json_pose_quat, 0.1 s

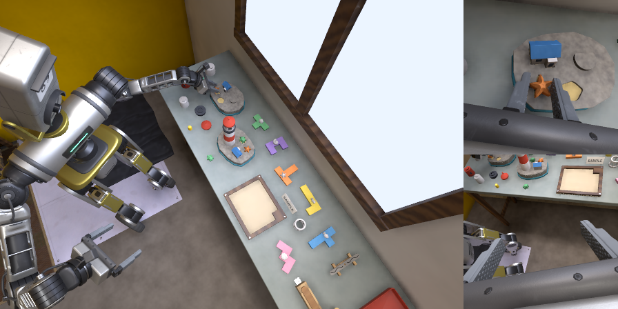R 392 -166 360, 10 73 -67, 99 -14 0, 110. L 207 614 66, 45 52 -73, 75 -66 0, 30. Base. Camera 697 -57 1175, -19 33 -92, 86 51 0
{"right": {"position": [0.392, -0.166, 0.360], "rotation": [0.265, -0.689, -0.601, -0.305], "gripper": 0.110}, "left": {"position": [0.207, 0.614, 0.066], "rotation": [0.152, -0.847, -0.383, -0.335], "gripper": 0.030}, "base": [0.000, 0.000, 0.000]}

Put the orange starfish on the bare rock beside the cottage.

{"right": {"position": [0.392, -0.167, 0.360]}, "left": {"position": [0.210, 0.617, 0.056], "gripper": 0.024}}
